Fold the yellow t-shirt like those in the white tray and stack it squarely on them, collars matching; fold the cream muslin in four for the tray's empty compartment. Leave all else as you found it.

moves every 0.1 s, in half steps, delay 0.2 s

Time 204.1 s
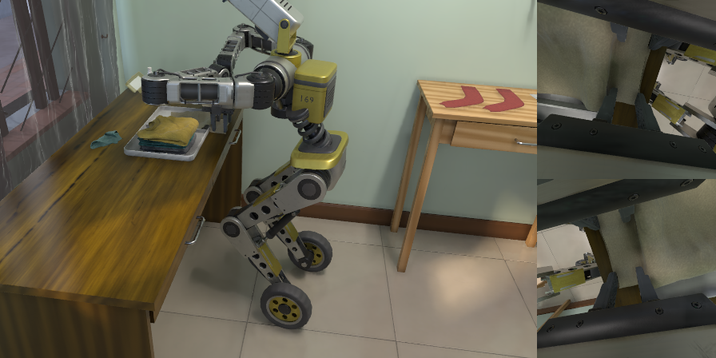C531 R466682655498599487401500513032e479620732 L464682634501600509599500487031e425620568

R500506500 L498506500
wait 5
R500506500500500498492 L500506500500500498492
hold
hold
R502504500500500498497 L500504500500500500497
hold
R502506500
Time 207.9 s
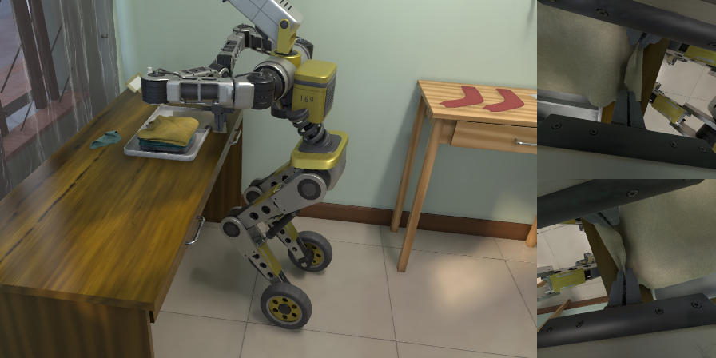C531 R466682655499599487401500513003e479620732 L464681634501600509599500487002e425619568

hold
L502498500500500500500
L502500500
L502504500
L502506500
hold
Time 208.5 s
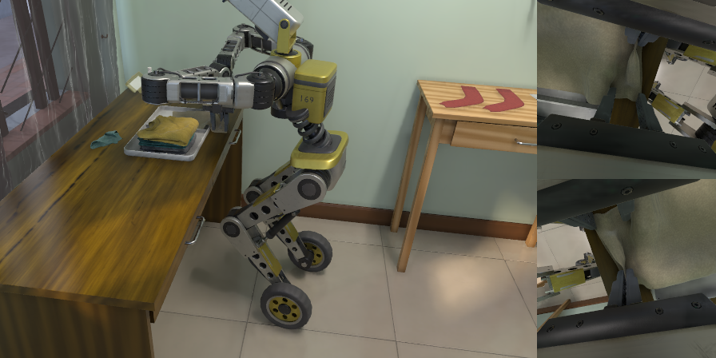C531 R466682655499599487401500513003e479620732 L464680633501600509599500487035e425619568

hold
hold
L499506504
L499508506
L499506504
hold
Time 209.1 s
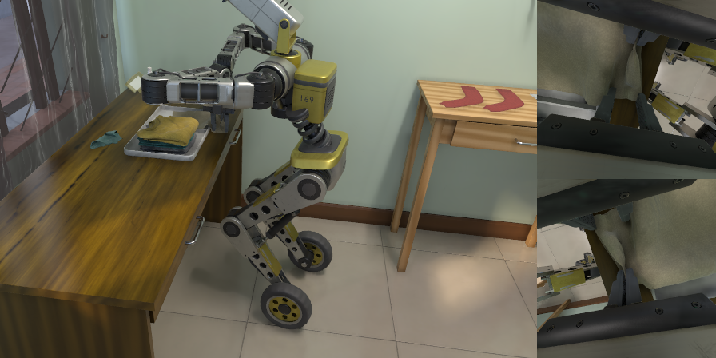C531 R466682655499599487401500513003e479620732 L465682634501600509599500487035e425620569

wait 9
L498504502500500500492
hold
hold
L500504500500500498497
hold
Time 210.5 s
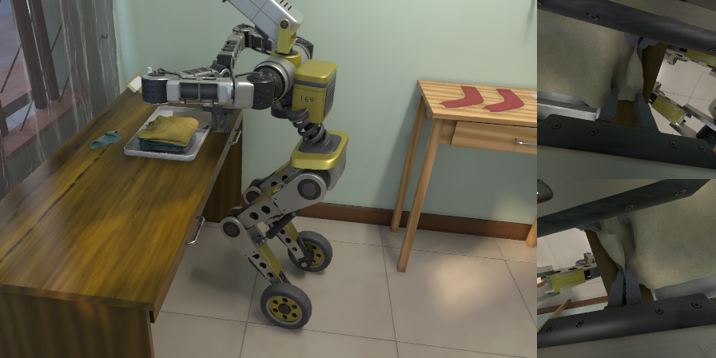C531 R466682655499599487401500513003e479620732 L464682634500600508599501487027e425620570

hold
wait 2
L502506500500500500492
hold
L502504500
hold
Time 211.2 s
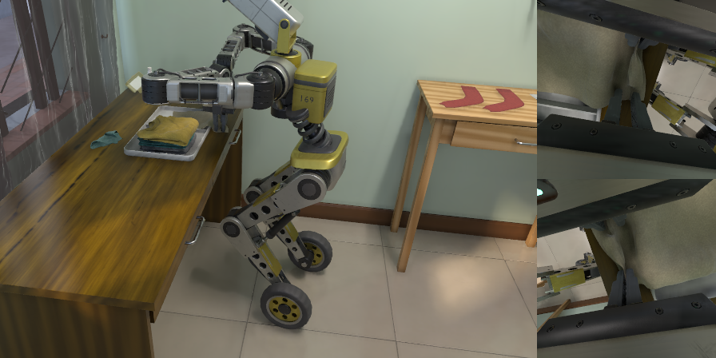C531 R466682655499599487401500513003e479620732 L464682634500600508599501487017e425620570

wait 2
L500500500502500498500
L500496502
L500496502
L500498502500502498500
hold
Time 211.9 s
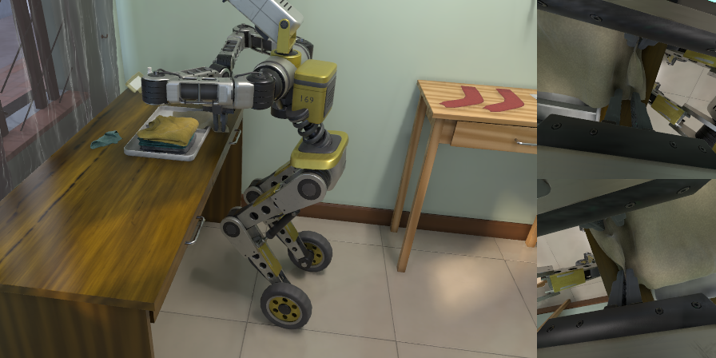C531 R466682655499599487401501513003e479620732 L464681635501600509599500487016e425620569

L500500500
L500500500500498500522
L500500500499498504500
L502500502498500509500
hold
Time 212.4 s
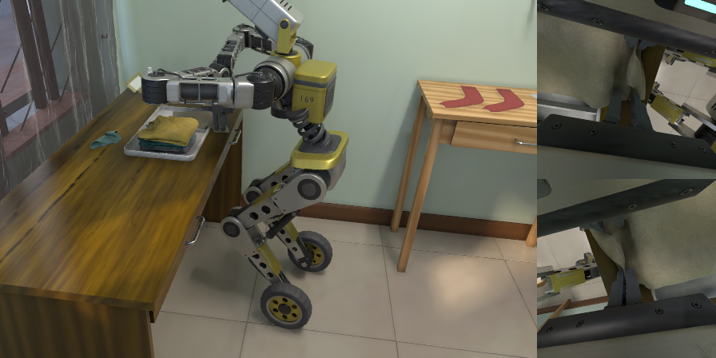C531 R466682655499599487401501513003e479620732 L464681635501600509599500487038e425620570

L502500502
L500502500
L500504500
hold
hold
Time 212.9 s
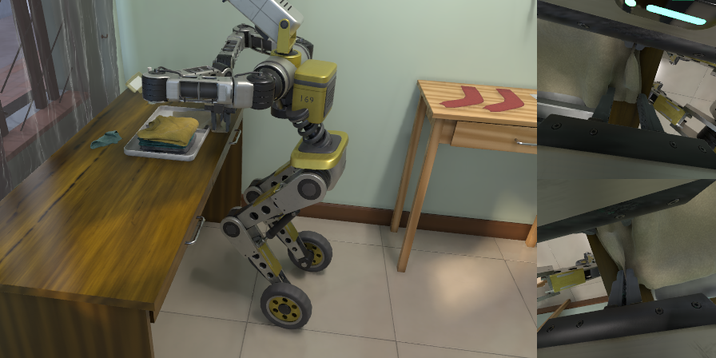C531 R466682655499599487401501513003e479620732 L465681635498600508599503487038e425619572

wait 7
L500504500
hold
L500506500
hold
hold
hold
hold
hold
hold
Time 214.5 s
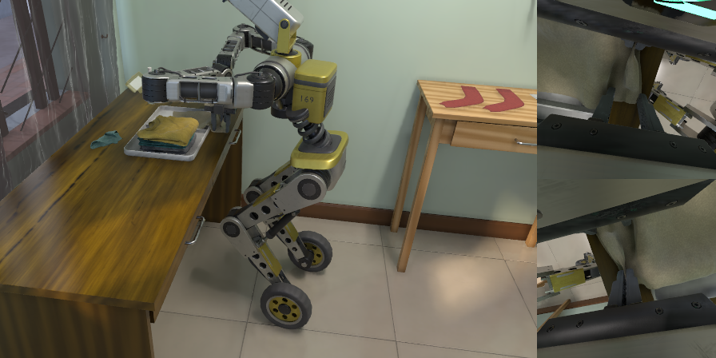C531 R466682655499599487401500513003e479620732 L465682635499600508599503487038e425619572

hold
hold
L500506500500500500492
hold
L500506500500500502493
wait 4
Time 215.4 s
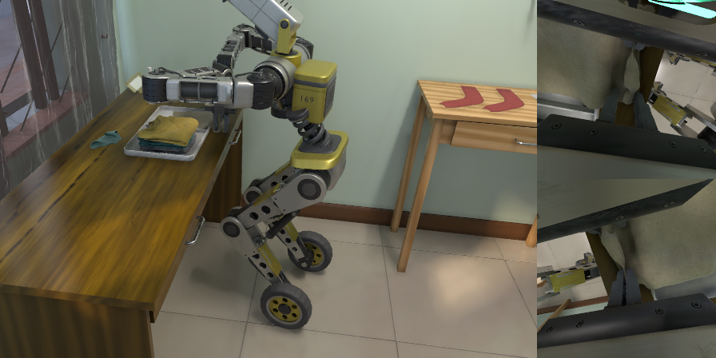C531 R466682655499599487401500513003e479620732 L465682635498600508599503487026e425619572

hold
L498506500500500500492
hold
hold
L500504500
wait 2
L500504500500500500492
L500506500
L500506500500500500496
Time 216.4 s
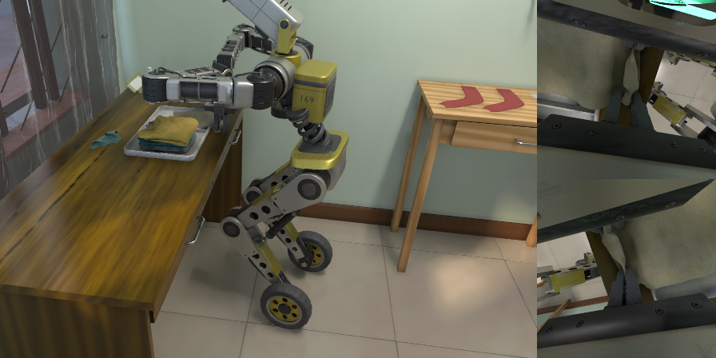C531 R466682655499599487401500513003e479620732 L465682635498600508599503487018e425619572

hold
L500506500498500500497
hold
hold
hold
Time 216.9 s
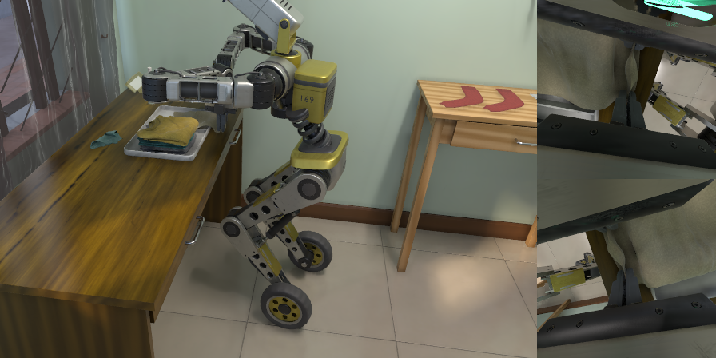C531 R466682655499599487401500513003e479620732 L465682635498600508599503487003e425619572

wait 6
R500500502 L498500498501500496500
R500494502500500500500 L498492498
R500490502 L498488498501500494500
R500486502498500500500 L498484500501500496500
R496482501498500498500 L496482501503500495500
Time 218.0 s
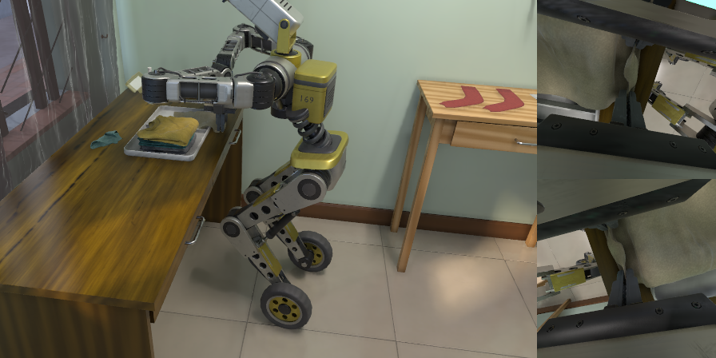C531 R466681655499599487401501513003e480619733 L465681635500600508599501487003e425619570

R494478501497500496500 L494478499503500495500
R494476501497500496500 L492476500503500493500
R494478501497500496500 L490476500501500494500
R490478500499500496500 L490478502501502496500
R488478500499500494500 L488478500501502496500
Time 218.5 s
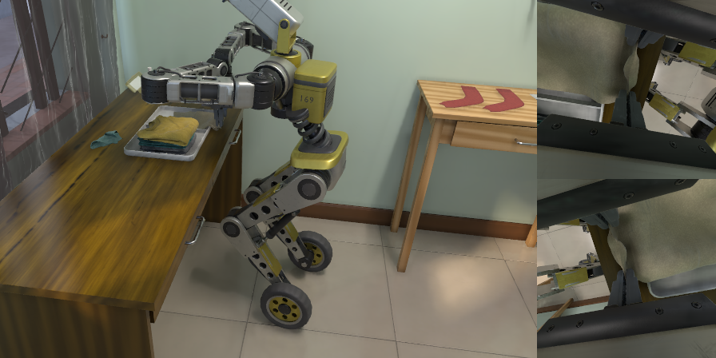C531 R465675655501599485401503513002e481617734 L463675635505599510599496487003e426617566

R488478500499498494500 L486478501501500496500
R488478500 L486478501501500496500
R492486500 L490486500501500496500
hold
hold
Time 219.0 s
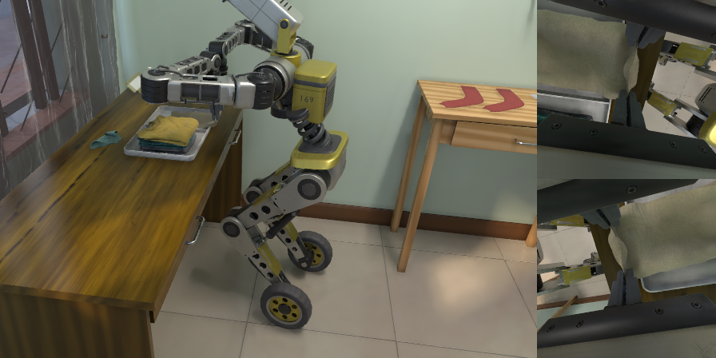C531 R462670655505599484401507512002e480616733 L460670635509599511599493486003e426616563

R500500502500500498500
hold
hold
R494492499 L496492501500500498500
R490484500499500496500 L490484500499500496500
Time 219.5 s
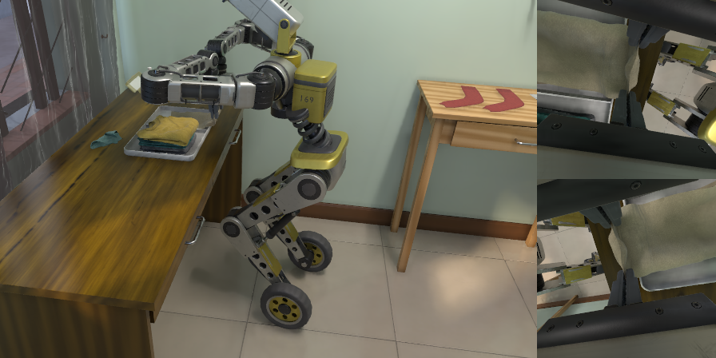C531 R462669655505599484401507512002e480615733 L460669635510599512599492486003e427616562

R486480501 L484480501499500496500
R486482501499498494500 L484480501499500496500
R484482499501498494500 L484482501499502494500
R480482500501500494500 L480482500499502494500
R478482500499500494500 L478482500498500492500
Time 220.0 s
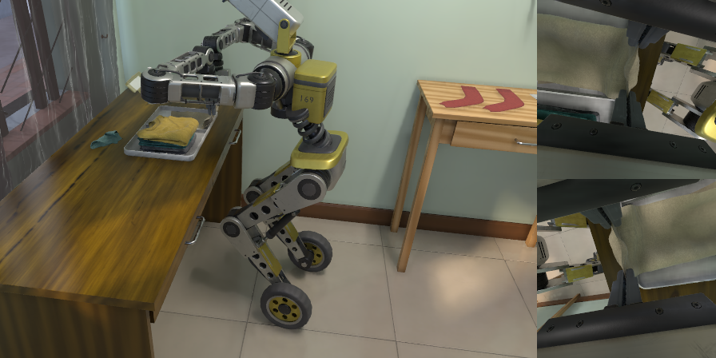C531 R459665656508598483401510511002e480614732 L457665635512599511598489486003e427615561

R478482502499498494500e494488491 L478482500498500492500
R478484500499498494500 L478486500499500494500
R476488501498498492500 L476490501501502494500
R476492501498500492500 L474492501500502492500
R474494501499500494500 L474492501498500492500
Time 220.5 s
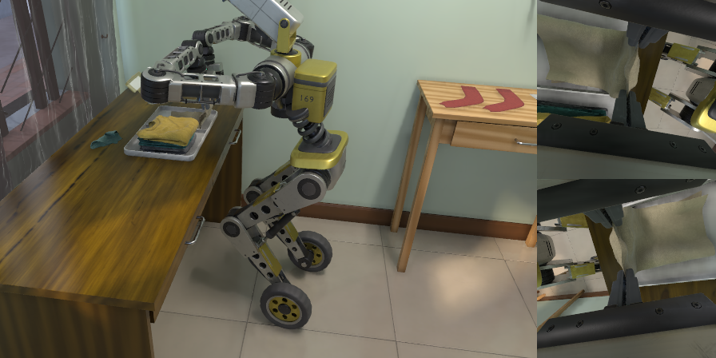C531 R453660656515597483402517510002e477612729 L451660635519598510597483485003e427614559

R474496501501498494500 L474496501499500494500
R472498502501498494500 L472500502499502494500
R470502502499500494500 L470502502499502494500e500496500
R470504502499500494500 L472502502499500494500e499498506
R472506502498498492500 L472506502499500494500
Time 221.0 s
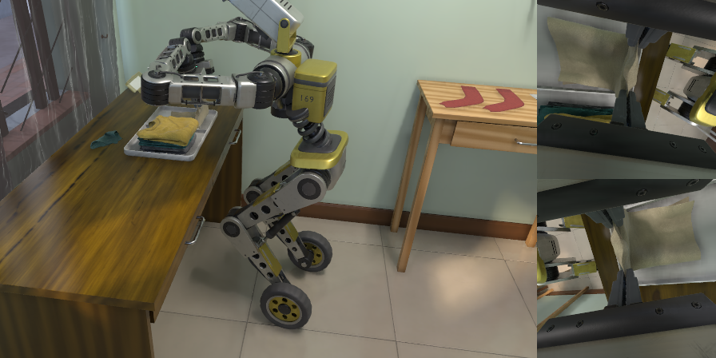C531 R445659656521596483403523509002e474613725 L443659636526596509596476484003e427615559

R474510501498498492500 L474512501498500492500
R474516501499500494500 L474514501498500492500
R474516501501500494500 L474516501499502494500
R476516501501498494500 L476518501499502494500
R478520500499498494500 L478520500501500494500
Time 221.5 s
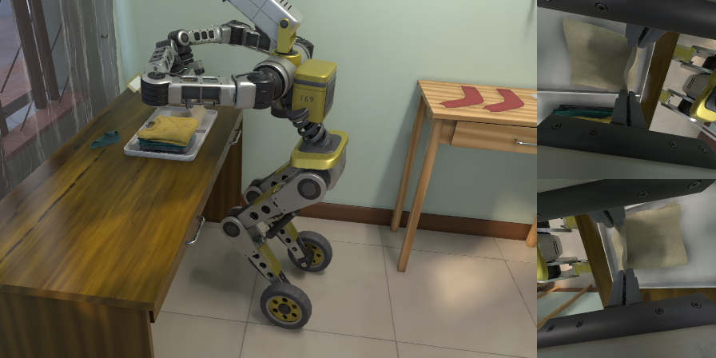C531 R438662657528594482405530508002e471616719 L436662636532594508594470484003e427618561

R480522500499500494500 L480520500501500494500
R480522500499500494500 L480522500499500494500
R484520501499500494500 L484522501499502494500
R488522502499498494500 L488522500499502494500
R490520502499498496500 L492522500499500494500
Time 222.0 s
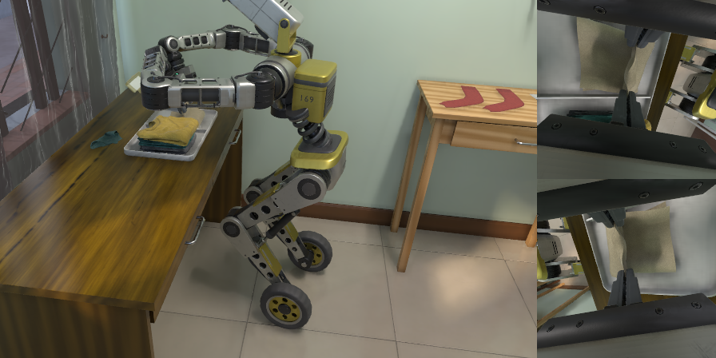C531 R433666657533593481407535507002e468619715 L431666636537593507592465484003e426620562

R492520500501500496500 L492520500499500496500
L494512501
R498504500
hold
hold
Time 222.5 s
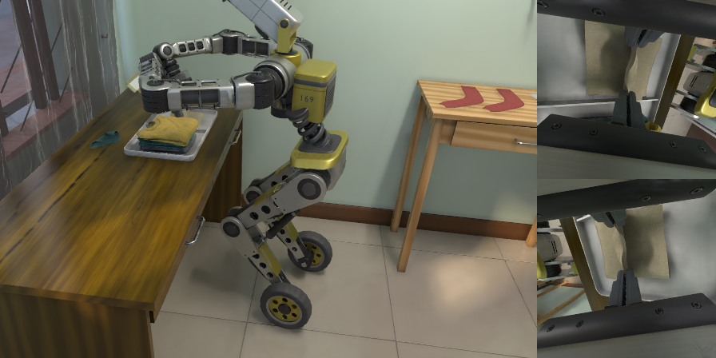C531 R430671657537591481408539507002e467622712 L428672636541591506590461483003e426624564

R500500500
R498502500 L500502500
R496508501 L496508501
R496512501e500500498 L494512501
R494512501e499502496 L494512501500500498500
R494510501e499504496 L494512501
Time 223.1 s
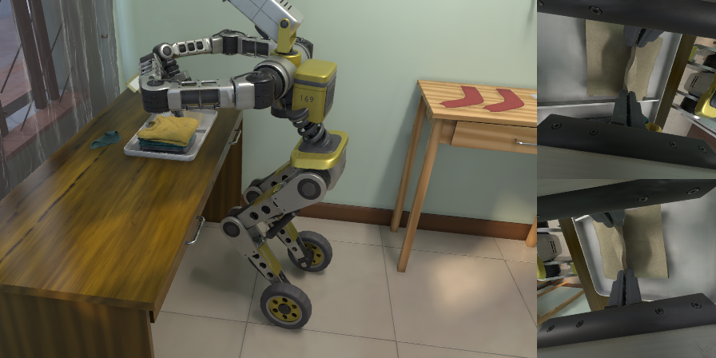C531 R430672657537591481408539507002e467622711 L428672637540591506591461483003e426624564

R496512501e497504495 L494512501
R496514501e497504495 L494512501
R494512501 L494512501500500502500
R494510501498500502500 L492512502
R494512501 L492512502501500504500
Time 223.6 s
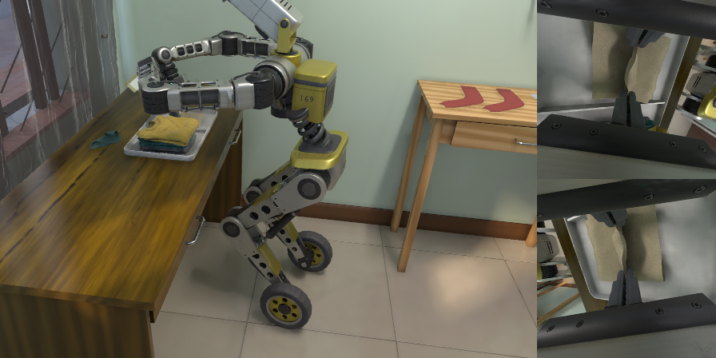C531 R428676657537591481408539507002e466623710 L426676637541591506590460483003e426626565

R496510501500500502500 L494510501
R498504500
L500502500
hold
hold
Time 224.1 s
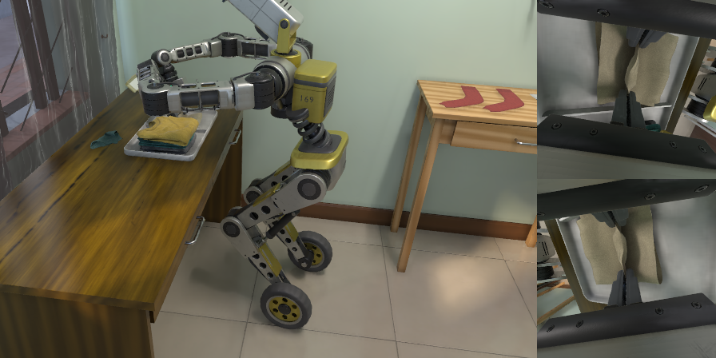C531 R427678658536592481407537507002e466624710 L425678637539592507591462483003e426626565

R498500500501500504512 L498498500501500504511
R494498501502502508500 L494496501500498508500e500486498
R492496502500502512500 L492494500500498510500
R490496500501502514500 L490494500503498514500
R490494500502502518500 L490494502504498518500
R492488500502504522500 L490488502502498522500
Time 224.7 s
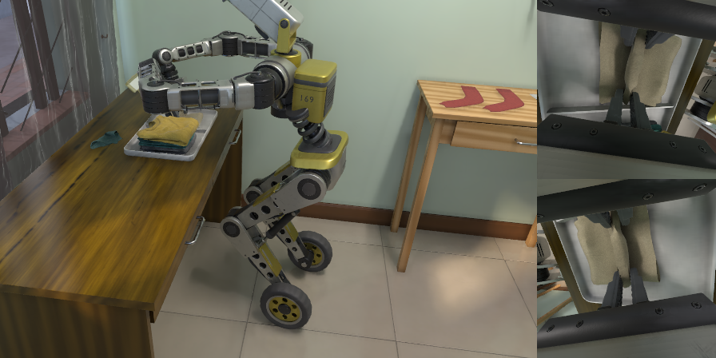C531 R426677658531593482406532508014e467623712 L424677637535594507593467484014e426624564

R494482501503504524500 L494482501503496524500
R496478501503504526500 L498478498503496526500
R502480500504504528500 L502478500504496528500
R506482501503504526500 L506482501503496526500
R506490499501502516500 L506490501503498516500
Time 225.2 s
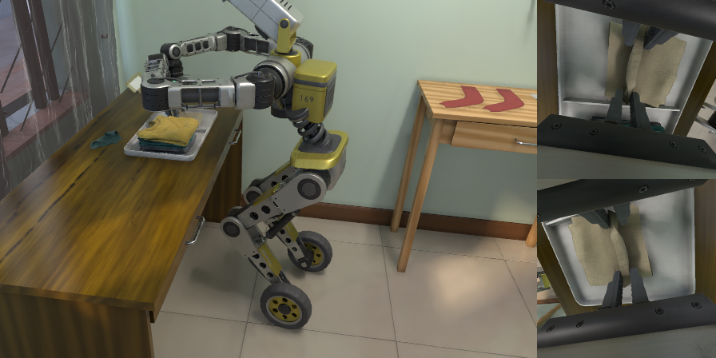C531 R424673658508598484401510512014e471618720 L422673637512599511598489486014e427620560

R502496500 L502496500501500506500
hold
hold
R494500501502500500522e497494495 L494502499500500500522
R488500500e496492493 L490502500
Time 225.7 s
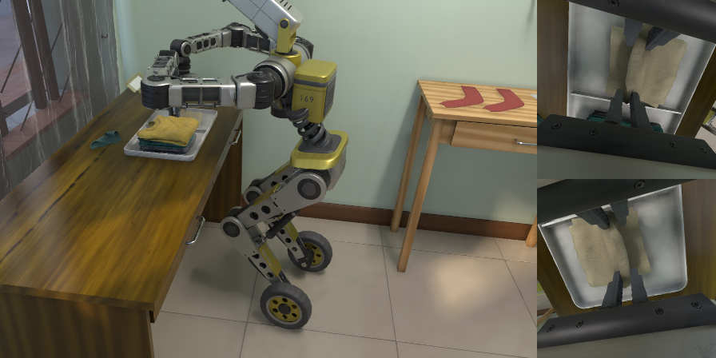C531 R425671658498599484401500513014e472617722 L423671637502599512599500487014e427618559

R488498500 L488500500
R490496502 L490496502
R494490501 L492490502
R498490498 L496488501
R498492498
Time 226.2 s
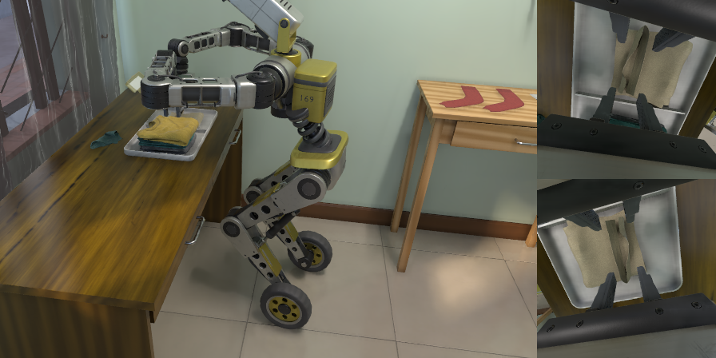C531 R423670658498599485401500513036e471616721 L420671638502599512599499487036e427618559

L500496500
hold
hold
R516500501501502504492 L515500501501500504492
R531500502499502506500 L529500500501500506500
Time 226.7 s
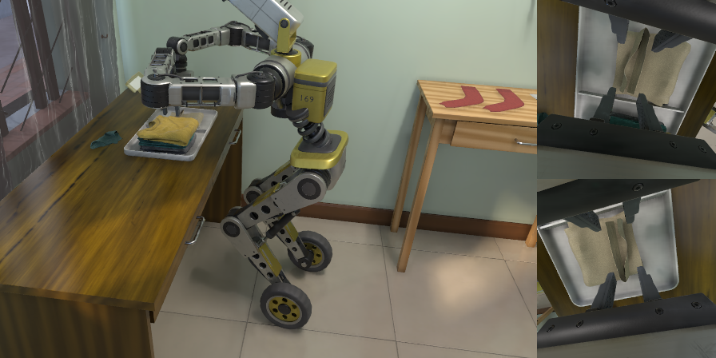C531 R422669658498599485401500513036e471615720 L420669638502599512599500487036e427618559

R537502503 L537502501501498504492
R535508501500500502492 L535506501500498502500
R531514500 L529514500500500500492e500500500
R524518499500500500492 L522520500e500500500
R515526501 L514526499500500500494
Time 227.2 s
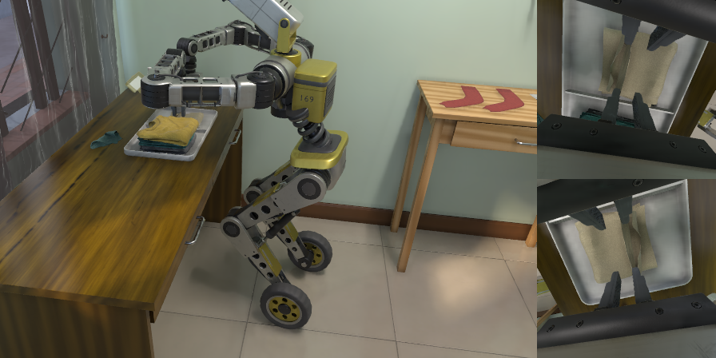C531 R431671658495599485401497514020e475615726 L428671638499599513599503488015e427618559

R508532500500500500495 L508530500
R504530499 L504528499500500500497
R502524500500500500497 L502524500
R500514500 L500514500
hold
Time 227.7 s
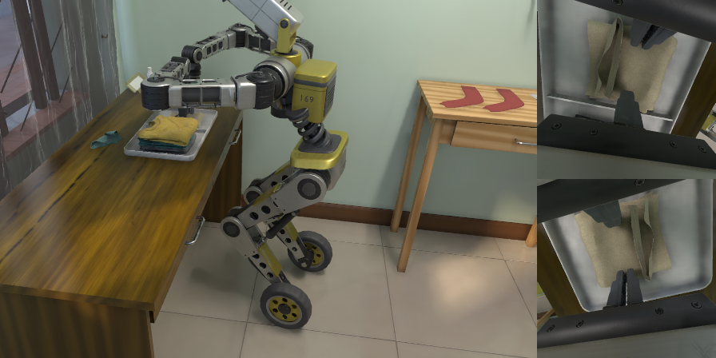C531 R433677658495599485401497514000e475619727 L431678638499599513599503487000e427620559

L500500500
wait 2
R500502500e500494500 L500504500
R500506500 L500506500
R500508500 L500508500
R500510500 L500510500
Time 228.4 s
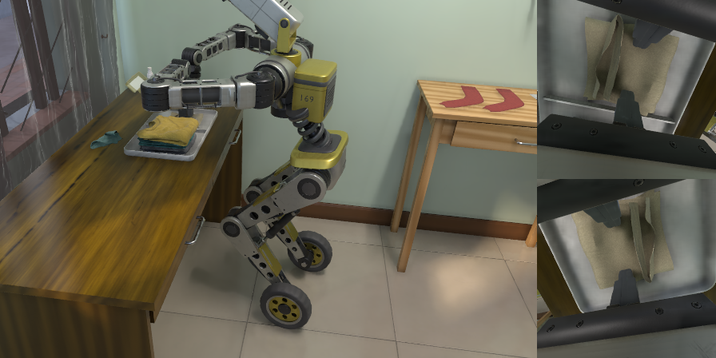C531 R433678658495599485401497514000e475619727 L431679638499599513599503487000e427621559

R500508500 L500510500
R500508500 L500508500
R500508500 L500508500
R500510500 L500512500
R500500500 L500500500
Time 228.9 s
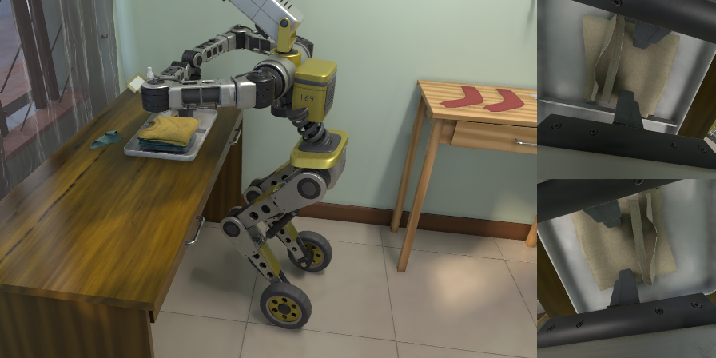C531 R433680658494599485401496514000e475620727 L431680638499599513599503487000e427621559

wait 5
R500502500 L500502500
hold
R500504500 L500504500
hold
L500506500
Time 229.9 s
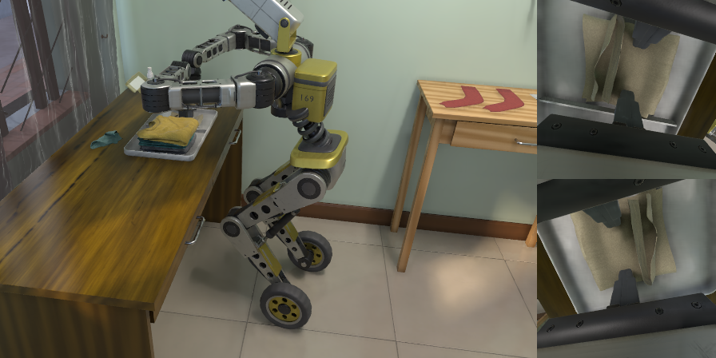C531 R433680658494599485401496514000e475620727 L431680638499599513599503487000e427621559

R500506500
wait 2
R498506500500500500516 L498504500500500500516
R493504504 L493504504
R491504504 L491504504
R489506506 L489504506
R491506504 L491506506
hold
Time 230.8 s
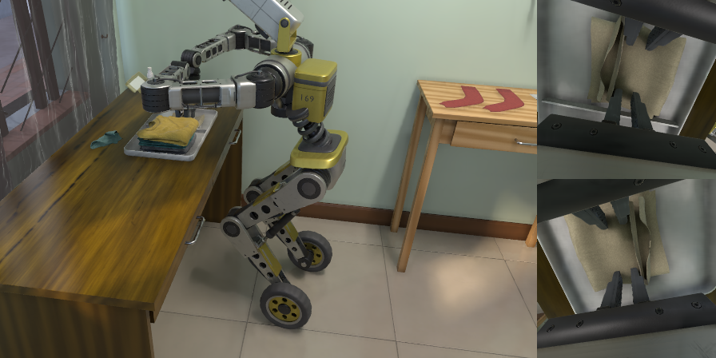C531 R432680659494599485401496514016e475620727 L430680638499599513599503487016e427621559

hold
hold
R496506503500500500514 L496504501500500500514
R493504504 L493504504
R489504506 L491504504
R491506506 L489502506
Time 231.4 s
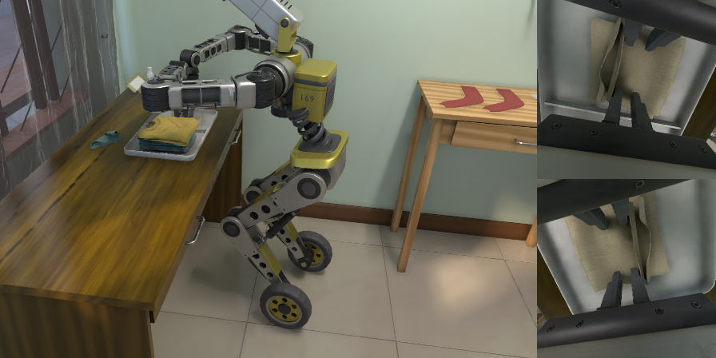C531 R430680659494599485401496514030e475620726 L428680639499599513599503488030e427622560

R491506506 L491502504
L495502503
hold
hold
hold
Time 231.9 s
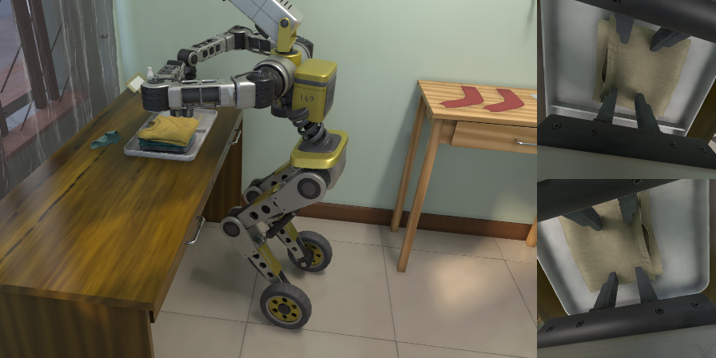C531 R429680660495599485401497514030e475621726 L426680640499599513599503488030e427622561

R496504501502500500514 L496504501500500500514
R493504504 L493504504
R491506506500500500500 L491504506
R489504506 L489504506
R491504506 L491504504
hold
